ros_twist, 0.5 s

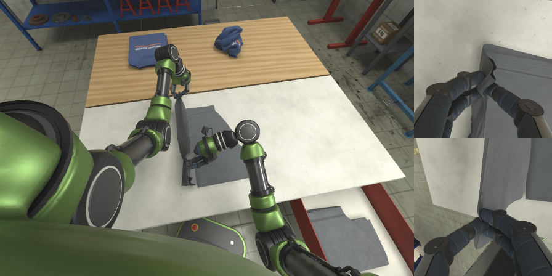R 314 163 1035, -31 46 -83, 47 -69 -56, 0, tips 0 -5 145, 12 3 148, -12 4 147. L 660 386 957, -14 20 -97, 57 -79 -24, 0, tips 0 7 146, 12 -5 147, -12 -5 147. Base. Head 20 60. Camera 97 25 1664, 47 17 -87, 34 -94 0

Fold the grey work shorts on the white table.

right_twist: {linear: {x: 0.046, y: -0.072, z: -0.062}, angular: {x: -0.02, y: -0.02, z: -0.01}}
right_gripper: {position: 0.000}
right_thumb: {thumb_x: 0.000, thumb_y: 0.000, thumb_z: 0.000}
right_index: {index_x: 0.000, index_y: 0.000, index_z: 0.000}
right_middle: {middle_x: 0.000, middle_y: 0.000, middle_z: 0.000}
left_twist: {linear: {x: 0.029, y: -0.049, z: -0.045}, angular: {x: 0.00, y: 0.01, z: 0.03}}
left_gripper: {position: 0.000}
left_thumb: {thumb_x: 0.000, thumb_y: 0.000, thumb_z: 0.000}
left_index: {index_x: 0.000, index_y: 0.000, index_z: 0.000}
left_middle: {middle_x: 0.000, middle_y: 0.000, middle_z: 0.000}
cmd_vel: {linear: {x: 0.000, y: 0.000}, angular: {z: 0.000}}
head: {pan: 0.00, tilt: 0.00}
